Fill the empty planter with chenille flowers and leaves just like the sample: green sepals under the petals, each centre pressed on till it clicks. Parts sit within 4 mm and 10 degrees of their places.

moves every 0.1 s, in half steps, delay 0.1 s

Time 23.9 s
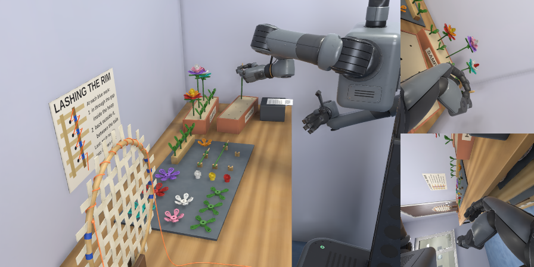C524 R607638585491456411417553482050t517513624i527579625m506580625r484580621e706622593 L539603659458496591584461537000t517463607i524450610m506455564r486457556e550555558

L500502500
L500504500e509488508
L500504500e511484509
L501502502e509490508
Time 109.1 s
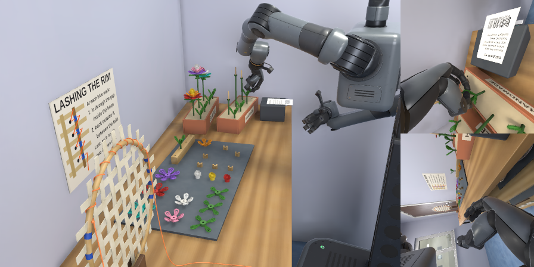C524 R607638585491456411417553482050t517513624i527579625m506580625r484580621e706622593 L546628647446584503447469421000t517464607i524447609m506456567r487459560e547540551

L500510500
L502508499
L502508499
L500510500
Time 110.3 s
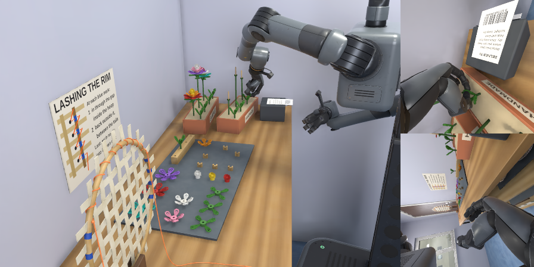C524 R607638585491456411417553482050t517513624i527579625m506580625r484580621e706622593 L546634647446584503447469421000t517464607i524447609m506456567r487459560e547542552

hold
Lt501499500i500502499
Lt500501500i500501500
Li500499500
Lt500502500i500498500
Lt500502500i500497500
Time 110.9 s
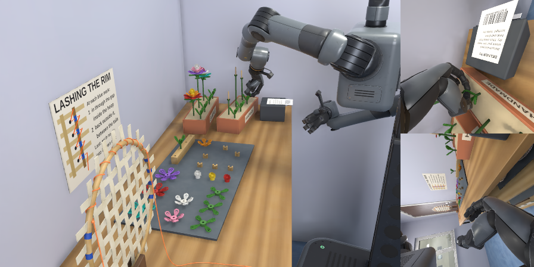C524 R607638585491456411417553482050t517513624i527579625m506580625r484580621e706622593 L546633647446584503447469421000t517465608i524447609m506456567r487459560e547542552

Lt500503500i500497500
Lt500506500i501492500m500500503r500501503
Lt501504500m500500505r500501505
Lm500500506r500501505
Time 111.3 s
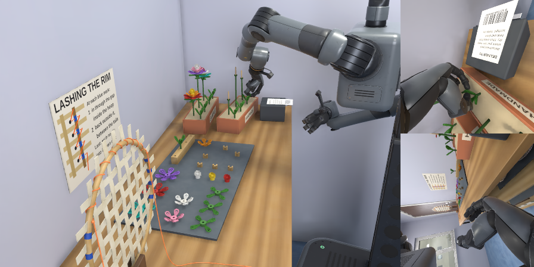C524 R607638585491456411417553482050t517513624i527579625m506580625r484580621e706622593 L546633647446584503447469421004t517469608i525441609m506456568r487459561e547542552

Lm500500505r500500504
hold
hold
L510484499
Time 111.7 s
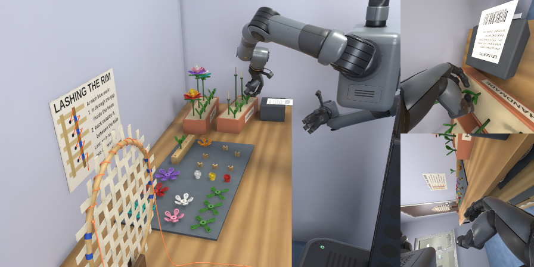C524 R607638585491456411417553482050t517513624i527579625m506580625r484580621e706622593 L546633647446584503447469421007t518471608i525438609m506457574r487460566e547542552

L519464494500502500500
L515450474503504501500
L499446452504504501500
L473454424504504501500
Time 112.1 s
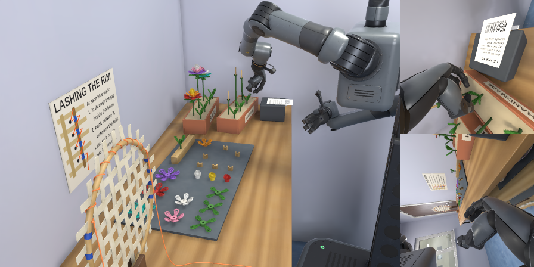C524 R607638585491456411417553482050t517513624i527579625m506580625r484580621e706622593 L548625643446584506446470422007t518471608i525438609m506457574r487460566e546533546

L451464407503502501500
L438476400
L434484399498500501500
L432492400499500503500
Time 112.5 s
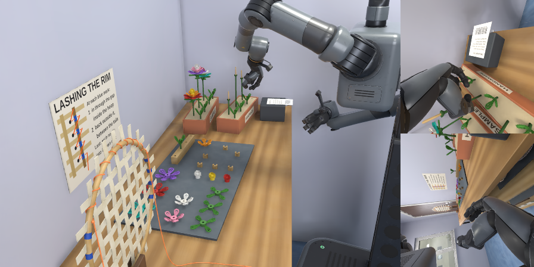C524 R606638585491456411417553482050t517513624i527579625m506580625r484580621e706622593 L538618623445583508445471422007t518471608i525438609m506457574r487460566e540528524

L430496401
L428500401496498501500
L426504402496496501500
L425508404496496501500
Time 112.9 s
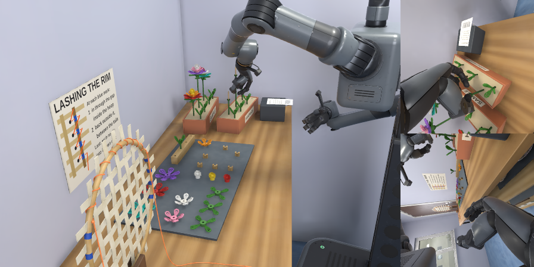C524 R607638585491456411417553482050t517513624i527579625m506580625r484580621e706622593 L523617602443582508446470422007t518471608i525438609m506457574r487460566e537531500

L426510406496498501500
L424512409495498504500e511520425
L425514411495496504500e513518437
L423518411494494502500e513522443
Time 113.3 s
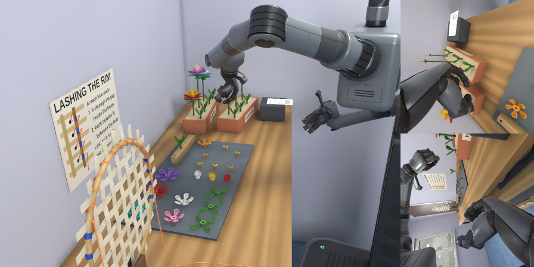C524 R607638585491456411417553482050t517513624i527579625m506580625r484580621e706622593 L506619581442581505448467421007t518471608i525438609m506457574r487460566e539536483

L422524414494494502500
L420530416493494504500
L422534422493494504500
L432538438493494504500
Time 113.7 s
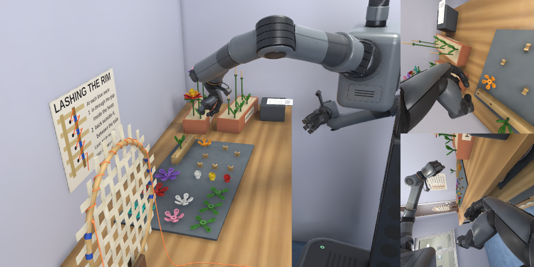C524 R607638585491456411417553482050t517513624i527579625m506580625r484580621e706622593 L489624562440580499452463421007t518471608i525438609m506457574r487460566e541542475

L444538457493492504500
L463532476493494504500
L478524490494496502500
L489514497
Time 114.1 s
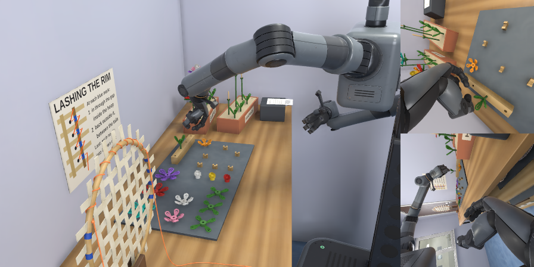C524 R606638585491456411417553482050t517513624i527579625m506580625r484580621e706622593 L479632553439579493456458421007t518471608i525438609m506457574r487460566e540545475

L498504501498498501500
hold
hold
hold
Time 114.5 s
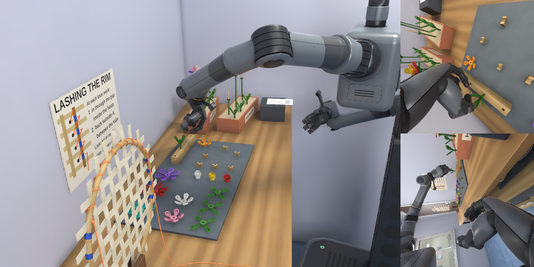C524 R607638585491456411417553482050t517513624i527579625m506580625r484580621e706622593 L478633553439579491457457421007t518471608i525438609m506457574r487460566e539545477

hold
hold
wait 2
L493510498501502502500
L486520496501504502500
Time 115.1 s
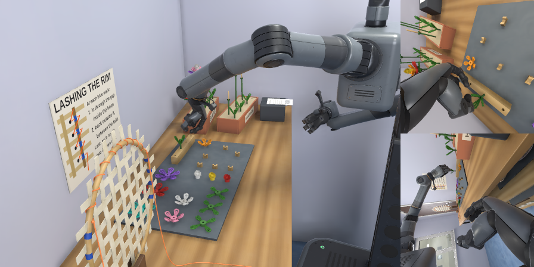C524 R607638585491456411417553482050t517513624i527579625m506580625r484580621e706622593 L477634553438578491457457421007t518471608i525438609m506457574r487460566e539546477

L484524495
L482522497501502502500
L487516500
L491510499
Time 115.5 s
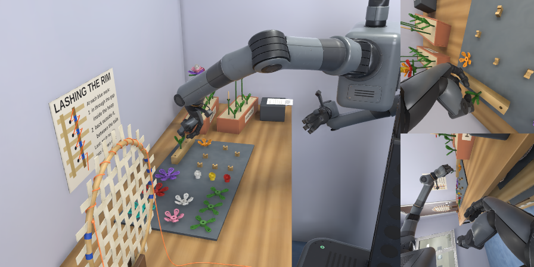C524 R606638585491456411417553482050t517513624i527579625m506580625r484580621e706622593 L474638552437578492456456422007t518471608i525438609m506457574r487460566e538549478

hold
hold
hold
L500500500t500494500i500505500
hold
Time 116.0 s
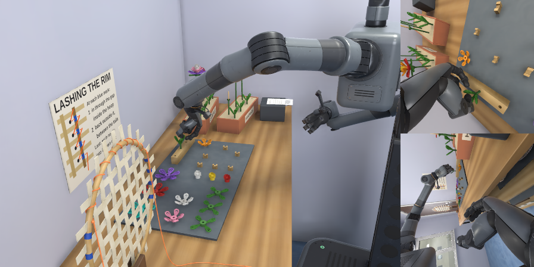C524 R607638585491456411417553482050t517513624i527579625m506580625r484580621e706622593 L473639552437578492456457422007t518470608i525438609m506457574r487460566e537550478

Li500505500
Lt500497500i500505500
Li500505500
Lt500497500i500505500
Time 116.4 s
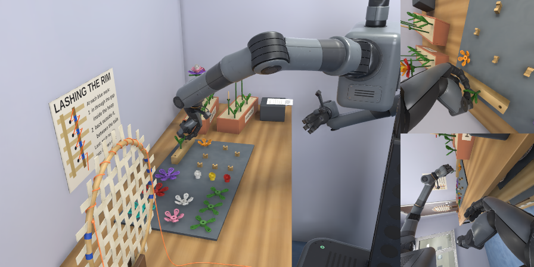C524 R607638585491456411417553482050t517513624i527579625m506580625r484580621e706622593 L473639552437578492456457422000t518464608i525445609m506457574r487460566e537550478

Lt500497500i500505500
Lt500499498i500502498
Lt501498498i500502497m500500497r500500497
hold
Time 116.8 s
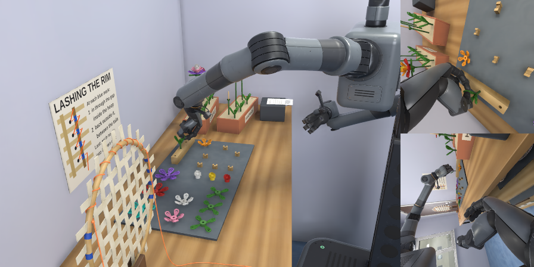C524 R607638585491456411417553482050t517513624i527579625m506580625r484580621e706622593 L473639552437578492456457422000t517464608i524447609m506457574r487460566e537550478

Lt501496499i500504499m500500497r500500497
Lt500496499m500500497r500500497
hold
Li500504498m500500497r500500497
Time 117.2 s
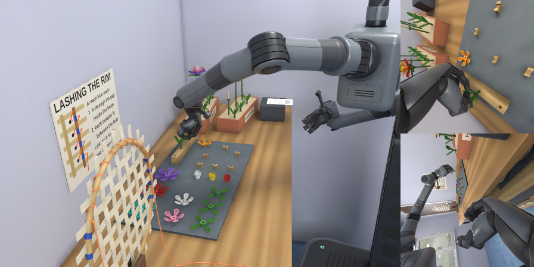C524 R607638585491456411417553482050t517513624i527579625m506580625r484580621e706622593 L473639552437578492456457422000t517464608i524447610m506456570r487459562e537550478

hold
L500494500
L500484500
L500468500
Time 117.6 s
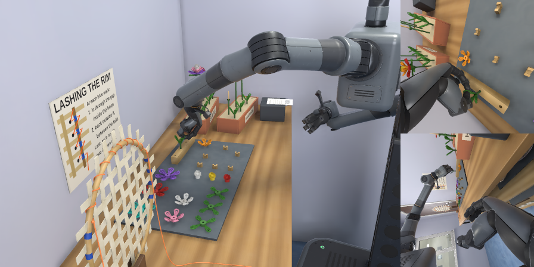C524 R606638585491456411417553482050t517513624i527579625m506580625r484580621e706622593 L473638552437578492456457422000t517464608i524447610m506456568r487459560e538549478

L503454501500498500500
L514442506
L535434516499496498500e515456495
L552428531499494498500
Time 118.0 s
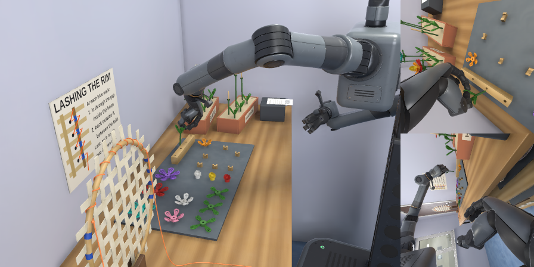C524 R606638585491456411417553482050t517513624i527579625m506580625r484580621e706622593 L477626554438578491457457421000t517463608i524448609m506456568r487460560e540542476

L567426546
L575430558500496500500
L578436565
L578444572499498498500
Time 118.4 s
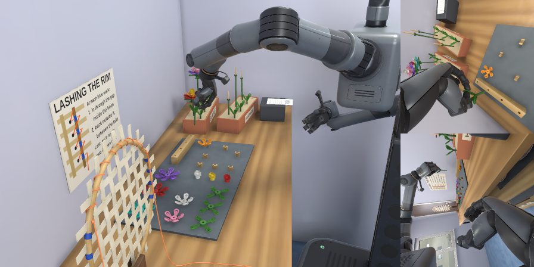C524 R607638585491456411417553482050t517513624i527579625m506580625r484580621e706622593 L490612564438577490460457420000t517463608i524448609m506456568r487460560e543535477

L577450576
L578456580499500498500
L580462584e499460563
L576468587e501460573
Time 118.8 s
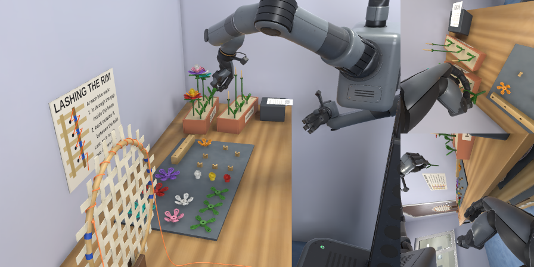C524 R606638585491456411417553482050t517513624i527579625m506580625r484580621e706622593 L510600583438578489460456420000t517463608i524448609m506456568r487460560e543525490

L575472589e502466579
L575476589501502497500e506472582
L574480592
L573486594500502500500
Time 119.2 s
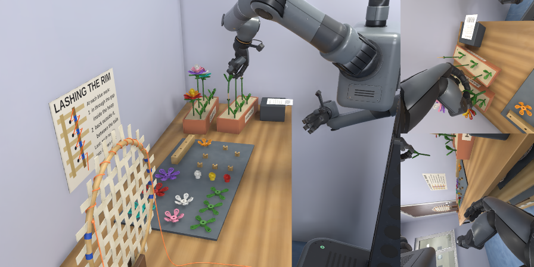C524 R607638585491456411417553482050t517513624i527579625m506580625r484580621e706622593 L524596600439578489459457420000t517463608i524448609m506456568r487460560e543519503

L569492597500504500500
L567498598502504499500
L566504599502504499500
L562510600502504499500
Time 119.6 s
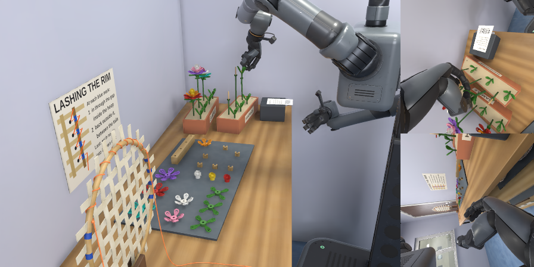C524 R607638585491456411417553482050t517513624i527579625m506580625r484580621e706622593 L539595622439578490457457421000t517463608i524448609m506456568r487460560e546517525

L558520601502504499500
L553528600502506499500
L547538600503506501500
L536552598503508501500
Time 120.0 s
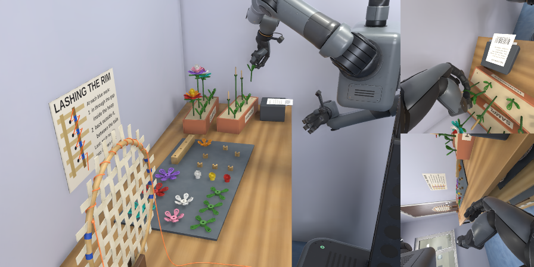C524 R607638585491456411417553482050t517513624i527579625m506580625r484580621e706622593 L553601647439579492455457422000t517463608i524448609m506456568r487460560e555526552

L525568591502508499500
L509574575502508499500
L494572552503508501500
L486562530503506501500
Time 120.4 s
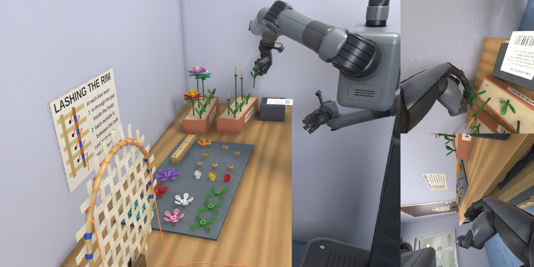C524 R607638585491456411417553482050t517513624i527579625m506580625r484580621e706622593 L557614663439579495451457425000t517463608i524448609m506456568r487460560e561539565

L485546511503504501500
L488526502
L494510500501502502500
hold
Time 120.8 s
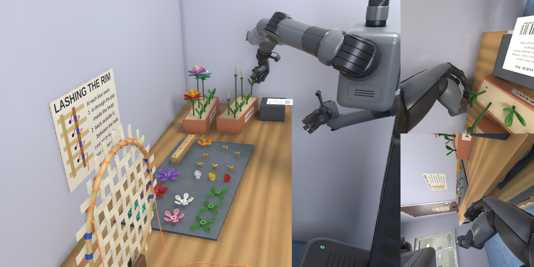C524 R607638585491456411417553482050t517513624i527579625m506580625r484580621e706622593 L554623666439579497449457426000t517463608i524448609m506456568r487460560e563549568

hold
hold
hold
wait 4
L499504498508498493500
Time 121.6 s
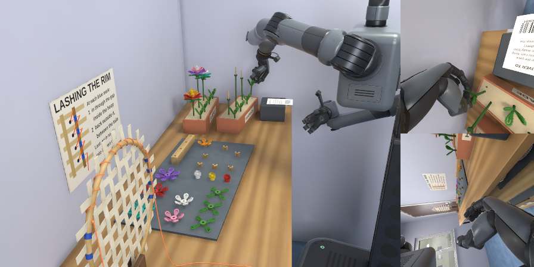C524 R607638585491456411417553482050t517513624i527579625m506580625r484580621e706622593 L554623666438579497449457426000t517463608i524448609m506456568r487460560e562548568

L499508496517498486500
L498510494515498487500
L499510496510498491500
L500506500504500494500
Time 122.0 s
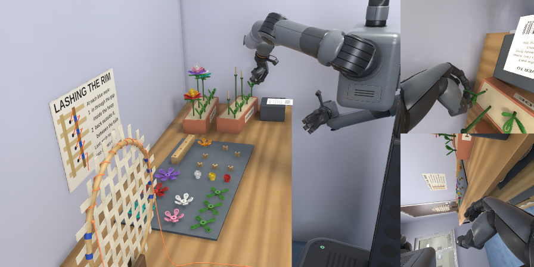C524 R606638585491456411417553482050t517513624i527579625m506580625r484580621e706622593 L554625665445584504447469421000t517463608i524448609m506456568r487460560e557548564

hold
L500500500
hold
hold
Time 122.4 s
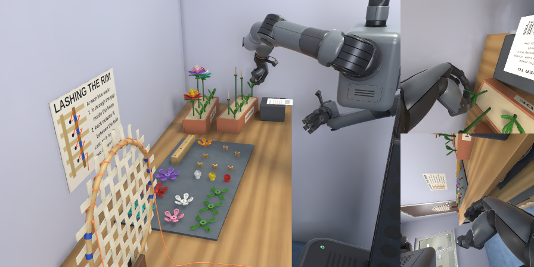C524 R607638585491456411417553482050t517513624i527579625m506580625r484580621e706622593 L554625666446584505446470421000t517463608i524448609m506456568r487460560e556549564

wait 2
L500502500
L500504500
L500504500
L500504500
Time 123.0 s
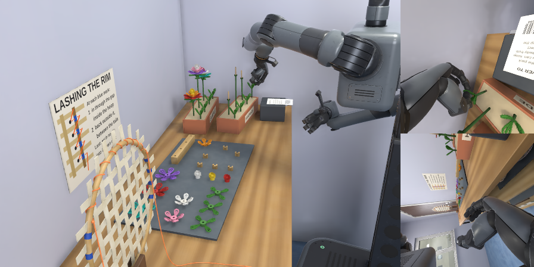C524 R607638585491456411417553482050t517513624i527579625m506580625r484580621e706622593 L554626666446584505446470421000t517463608i524448609m506456568r487460560e556549564

L500504500
L502504499
L500504500
L500506500
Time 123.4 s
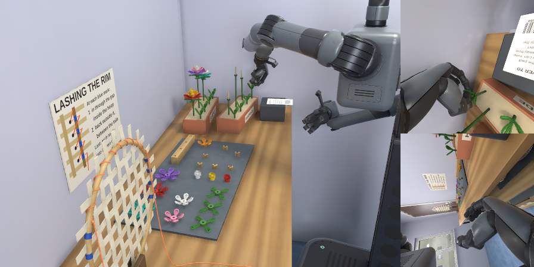C524 R607638585491456411417553482050t517513624i527579625m506580625r484580621e706622593 L554627666446584505446470421000t517463608i524448609m506456568r487460560e556550564

L499508498
L499508498
L500508500
L500510500
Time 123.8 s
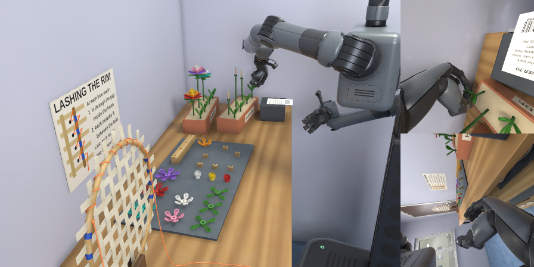C524 R607638585491456411417553482050t517513624i527579625m506580625r484580621e706622593 L554628666446584505447470421000t517463608i524448609m506456568r487460560e556551564

L500510500
L500510500
L500508500
L500508500
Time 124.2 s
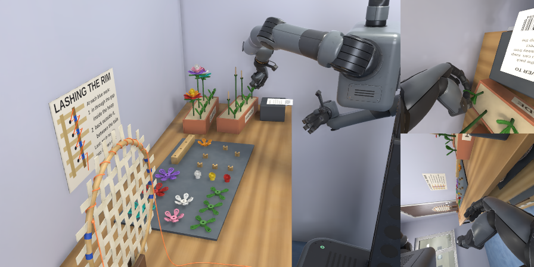C524 R607638585491456411417553482050t517513624i527579625m506580625r484580621e706622593 L554630666446584505446470421000t517463608i524448609m506456568r487460560e556552564

L500508500
L500510500
L500510500
L499508498
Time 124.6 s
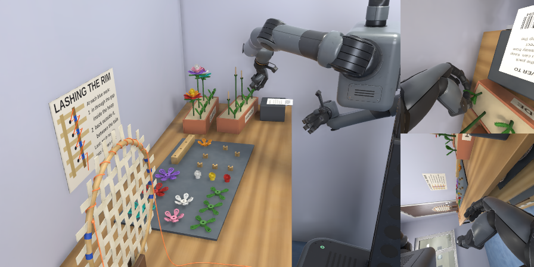C524 R607638585491456411417553482050t517513624i527579625m506580625r484580621e706622593 L554632666446584505446470421000t517463608i524448609m506456568r487460560e557553565

L499504498
L500502500
hold
hold
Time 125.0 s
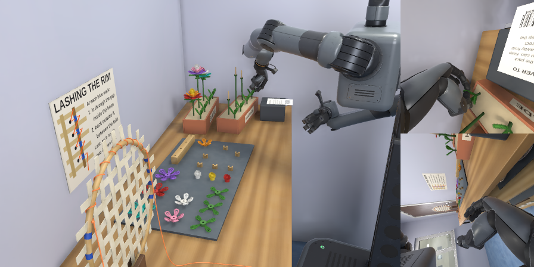C524 R607638585491456411417553482050t517513624i527579625m506580625r484580621e706622593 L554633666446584505447470421000t517463608i524448609m506456568r487460560e557554565

hold
Lt501498500i500502499r500499500
Lt501500500i500501500r500500499
Lt500501500i500499500r500501500
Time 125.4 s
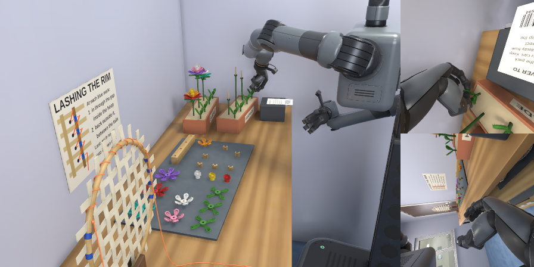C524 R607638585491456411417553482050t517513624i527579625m506580625r484580621e706622593 L554633666446584505446470421000t517463608i524447610m506456568r487459560e557554565

Lt500502500i500498500r500501500
Lt500502500i500497500
Lt500503500i500497500
Lt500507500i501491500m500500503r500500503
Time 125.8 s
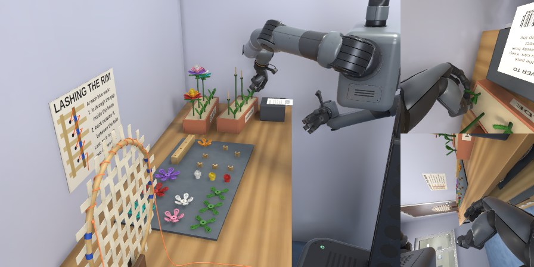C524 R607638585491456411417553482050t517513624i527579625m506580625r484580621e706622593 L554633666446584505446470421000t517466608i525444610m506456568r487460560e557554565

Lt500504499i501493499m500500505r500500505
Lm500500505r500500505
Lm500500504r500500504
hold
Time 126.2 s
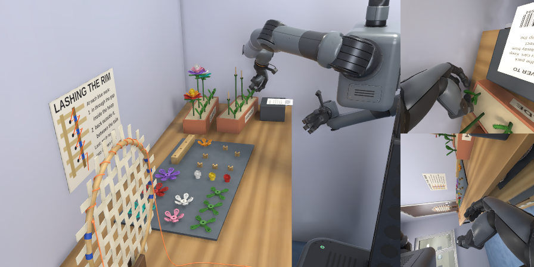C524 R607638585491456411417553482050t517513624i527579625m506580625r484580621e706622593 L554633666446584505446470421006t517470607i525438609m506457573r487460565e557554565

hold
L512482498t500506501i500494500
L522466497498502501500r500500501
L518466492491512497500
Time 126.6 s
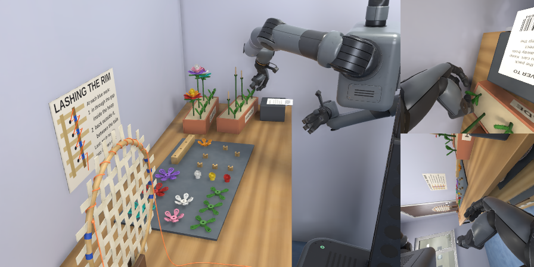C524 R606638585491456411417553482050t517513624i527579625m506580625r484580621e706622593 L556630665446584505446469421013t517474608i526433609m506457574r487460566e557551565

L511478482481524494500
L499484465474534492500m500500501
L490484444469542489500
L483486421468544487500
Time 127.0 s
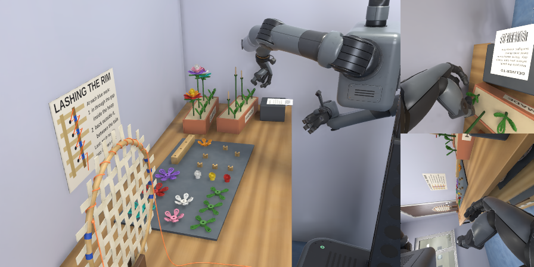C524 R607638585491456411417553482050t517513624i527579625m506580625r484580621e706622593 L557625658452588502427461444015t517476608i526432609m506457575r487460567e553553562

L477490402470544486500
L471494390472544486500
L468496382474540485500
L466500381476536485500
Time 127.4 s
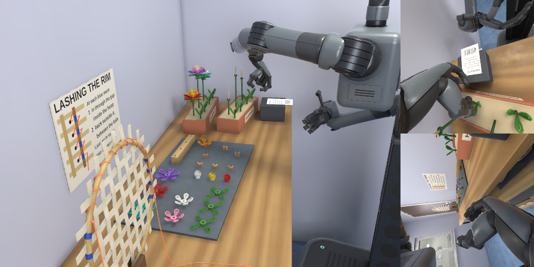C524 R607638585491456411417553482050t517513624i527579625m506580625r484580621e706622593 L552624634461592498410462479015t517476608i526432609m506457575r487460567e543552549

L464502381479534486500e460490429
L464504381481534487500
L464506381483532487500
L464508381485530486500
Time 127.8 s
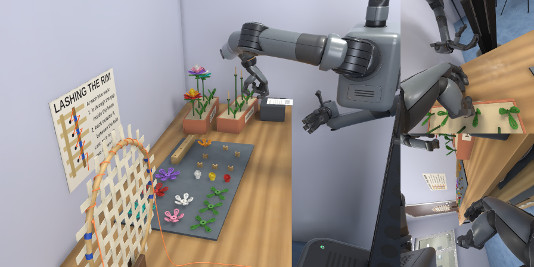C524 R607638585491456411417553482050t517513624i527579625m506580625r484580621e706622593 L545624609470595496405470507015t517476608i526432609m506457575r487460567e535551533

L462508382486528488500
L462508382488528489500
L462508382488528489500
L462510382488528489500
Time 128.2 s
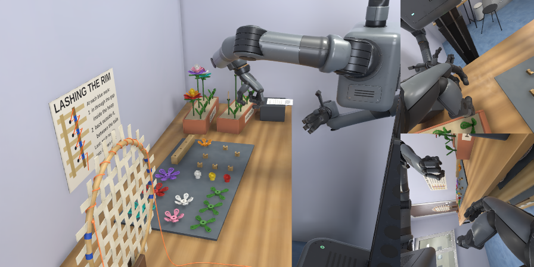C524 R607638585491456411417553482050t517513624i527579625m506580625r484580621e706622593 L538626586476597494406479528015t517476608i526432609m506457575r487460567e531551520

L462512382489528487500
L462512382490528489500e502494428
L461514380493528490500e507490430
L462514382493528490500e511492429
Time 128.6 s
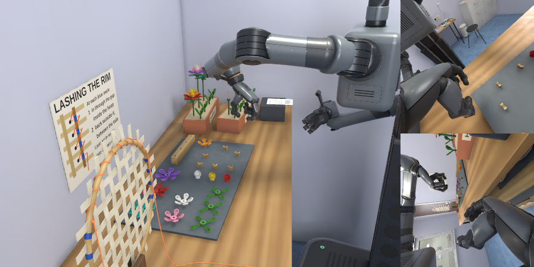C524 R606638585491456411417553482050t517513624i527579625m506580625r484580621e706622593 L529628557484599493414490551015t517476608i526432609m506457575r487460567e531549499

L462514382493528490500e514494432
L460516383494530489500e517496436
L458516383494530489500e520494439
L460518383494532489500
